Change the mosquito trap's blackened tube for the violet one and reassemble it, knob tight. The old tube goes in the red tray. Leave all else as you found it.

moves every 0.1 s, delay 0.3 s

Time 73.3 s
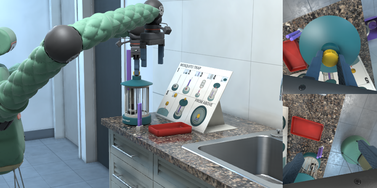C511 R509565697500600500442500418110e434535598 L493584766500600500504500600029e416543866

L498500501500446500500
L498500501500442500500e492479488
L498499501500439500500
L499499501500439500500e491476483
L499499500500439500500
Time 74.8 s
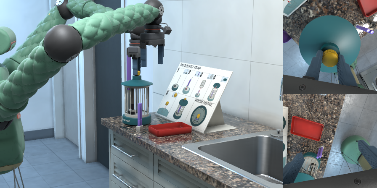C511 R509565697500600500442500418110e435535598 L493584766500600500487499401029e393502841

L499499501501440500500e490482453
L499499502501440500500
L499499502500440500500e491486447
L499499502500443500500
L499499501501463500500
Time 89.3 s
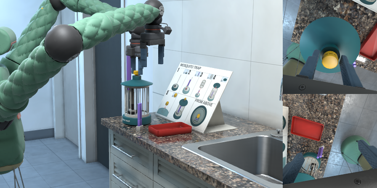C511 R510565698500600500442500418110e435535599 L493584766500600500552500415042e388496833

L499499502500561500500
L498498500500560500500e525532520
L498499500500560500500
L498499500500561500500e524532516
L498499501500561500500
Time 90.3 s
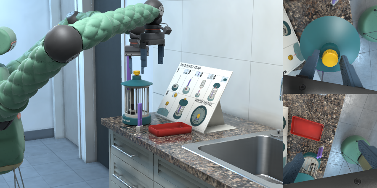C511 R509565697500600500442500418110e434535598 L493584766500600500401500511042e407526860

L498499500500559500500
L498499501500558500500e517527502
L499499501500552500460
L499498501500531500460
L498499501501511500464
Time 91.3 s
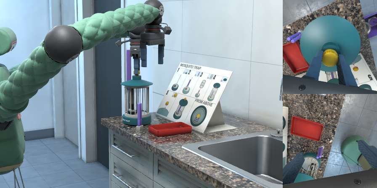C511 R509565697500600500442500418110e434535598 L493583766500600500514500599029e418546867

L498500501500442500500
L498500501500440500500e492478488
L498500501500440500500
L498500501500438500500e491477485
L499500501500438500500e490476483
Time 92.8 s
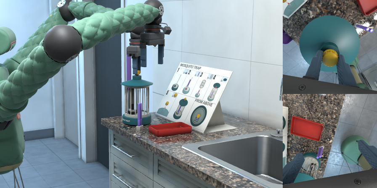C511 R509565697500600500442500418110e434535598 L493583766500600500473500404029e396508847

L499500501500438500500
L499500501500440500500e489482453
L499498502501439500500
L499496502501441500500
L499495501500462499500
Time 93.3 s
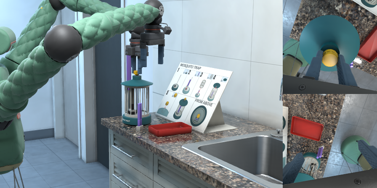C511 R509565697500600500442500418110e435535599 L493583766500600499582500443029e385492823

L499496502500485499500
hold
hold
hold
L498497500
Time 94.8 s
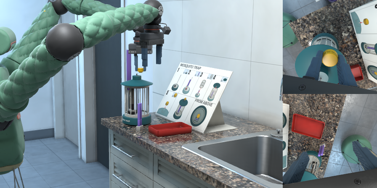C511 R509565703500600500442500418078e436533602 L498584787500600500599500483029e389504849

R484497562 L503555520500522499500
R485497563e518484551 L503558514500521500500
R485498562e515484551 L501559507500519500500
R484499561500499500500e514486552 L499557502500516500500
R484507556e515492549 L497549500500510499500e522540514
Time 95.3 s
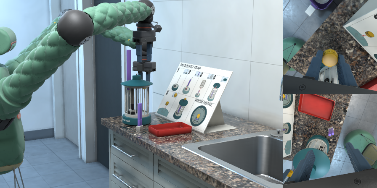C511 R501564733500600500443500418063e442523621 L502609804500600500583500445029e397523869

R486517547e516499542 L498537500500505499500e519539514
R491522529e515505526 L499525501
R496520511e512508512 L499513499500501500517
R499512499e509508504 L498505498
hold
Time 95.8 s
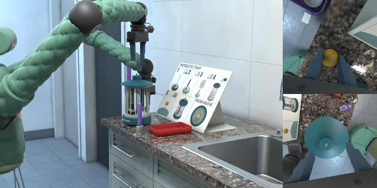C511 R494568763500600499444499417063e447515645 L502637806500600500568500426029e405540877

hold
hold
hold
hold
hold
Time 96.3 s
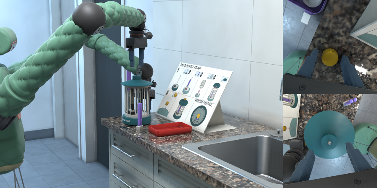C511 R493574766500600500444500417063e449516647 L502641806500600500567500426046e406542877

R498499498 L499498498
R499499497 L499497497
L499498497
hold
hold
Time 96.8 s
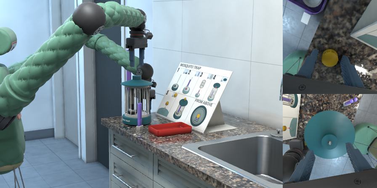C511 R493574766500600500444500417063e449517647 L502641806500600500567500426046e407542877

hold
R498508501
R497518502 L499498500
R498527502e512510506
R499529502e512510505
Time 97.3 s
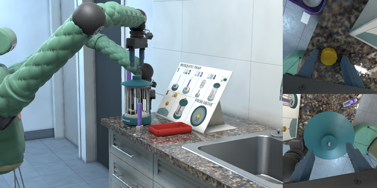C511 R493574765500600500444500417063e449517646 L502641805500600500567500426046e407542876

R498524501e511510505
R498515500e509509504
R498505499
R498500500
hold
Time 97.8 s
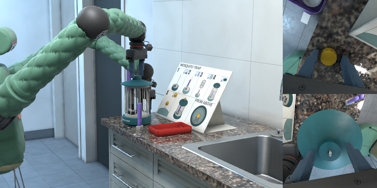C511 R493588766500600500444500417063e452520647 L503641805500600500567500426046e407541876

R499499500500500500460
R499499500500500500460
R499499500500500500460
R499498500500500500460
R499498500500500500490
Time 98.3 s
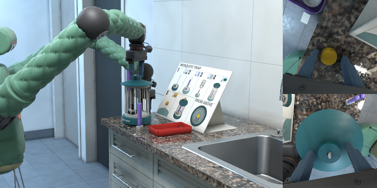C511 R493589766500600500444500417063e453521646 L502641805500600500567500426046e407541877

R499498500501500500490
R498498500501500499490
hold
R499499500500500500500
hold
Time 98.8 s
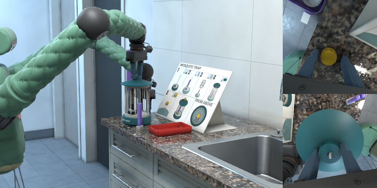C511 R493589766500600500444500417041e453521646 L502641805500600500567500426046e407541877

hold
hold
hold
R498487500
R498475500
R498462499e496492507
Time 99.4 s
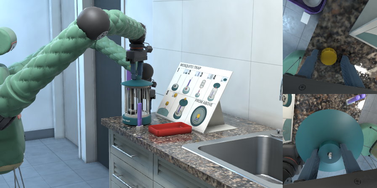C511 R493589766500600500444500417041e453521646 L503641805500600500567500426046e407541877

R500458496e494491506 L499497500
R505467479e495499492 L499488500
R511484460e498510475 L499477499
R516503447e501517464 L498461495500498500500
R517516442e502522460 L497449490500495500500
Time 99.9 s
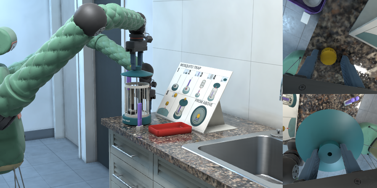C511 R493575766500600500444500417041e449517646 L503641805500600500567500426046e407541876

R517522441e501525460 L496443482500492500500
R516522443e500527461 L494444477500490500482
R517522443e499528462 L493443473500489500500
R516522445e498527465 L492446473500489500500
R516523446e497528467 L492447472500488500500
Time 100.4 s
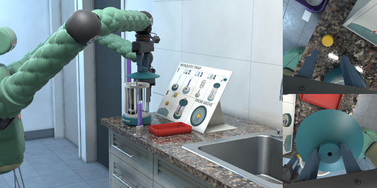C511 R501578740500600501444501417041e446524625 L502621801500600500572500430046e402532874

R515525447e496529468 L492445472500488500500
R515529448e501541467 L492445472500489500500
R515533450e503546468 L492447472500489500500
R514540454e501541473 L492453470500490500500
R511544460e498533478 L492463472499493500500
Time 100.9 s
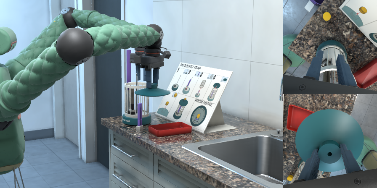C511 R511591710500600501444501417041e442539603 L498592786500600500585500447028e397518862

R508550469e500530483 L494486483499496500500
R506554478e503528488 L496507495
R503549489e508531493 L499512502500499501500
R500543496e509530495 L499505502
R499527499
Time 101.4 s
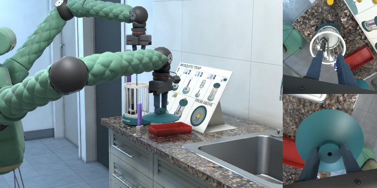C511 R518615686500600501444500417041e440559587 L495572771501600500592499461028e394508850

R498514499500500500519
hold
R498500501
hold
hold
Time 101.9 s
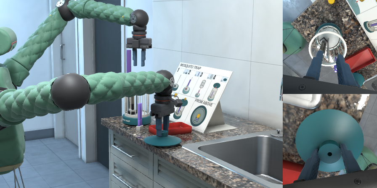C511 R519634683500600500444500417041e441570583 L495575771500600500592501461028e395509850

hold
hold
hold
hold
hold
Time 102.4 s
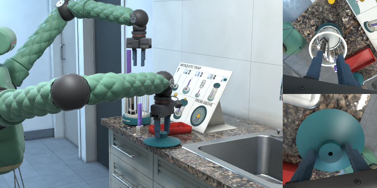C511 R519635683500600500444500417060e441571583 L495575771500600500592500461028e395509850

R499498501 L498499502
R499497502
L498498502
R498498501
hold
hold
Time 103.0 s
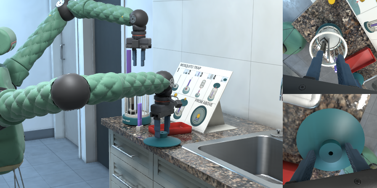C511 R519634683500600500444500417060e442571583 L495575772500600500592500461028e395509850

R499490501 L504496495
R499479501 L510496488
R499463500 L519505479
R499452500e500485506 L524517474
R499446501e500481508 L519534479
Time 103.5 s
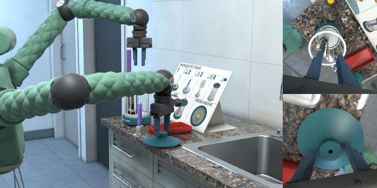C511 R519632683500600500444500417060e441570583 L497574770500600500592500461028e396509850

R498449502e501482509 L510544489500500499500
R498461502e502487508 L502542499
R498474502 L498534501
R498487500 L498523500
L499514499
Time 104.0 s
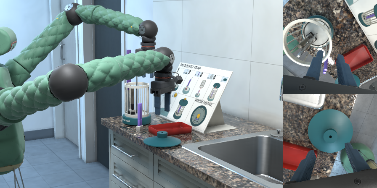C511 R519609683500600500444500417060e440563585 L506590761500600501592501461028e407514841

L499505500
hold
hold
L498498501500500500472
hold
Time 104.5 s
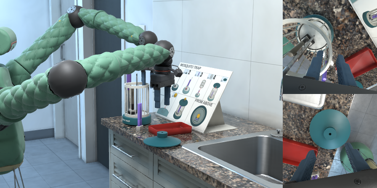C511 R519605683500600500444500417060e439561585 L506599760500600500592500461028e410517841

hold
hold
hold
hold
L499489501
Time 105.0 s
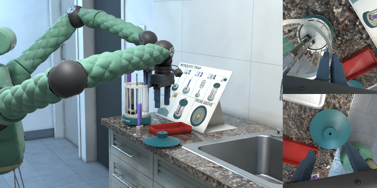C511 R519605683500600500444500417060e439561585 L506599761500600500592500461005e410517841

L499476501
L498459501
R497497502 L497448500e496491490
R493496509500498499500 L498442501e495490488
R488495519499494498500 L498441501e497491486
R480493534498488497500 L499441501e499493485
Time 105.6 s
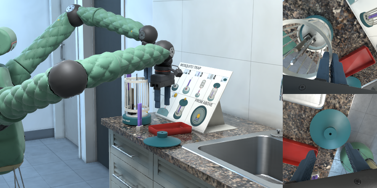C511 R519605683500600500444500417060e439561585 L506590761500600500592500461005e408515841

R473490546498483497500 L499441501e500494484
R470489551498479496500 L499442503e501495482
R469488553498476495492 L501443505e503496482
R469488552499474494500 L511457519e509503488
R469489553500472494500 L522473536e516512496
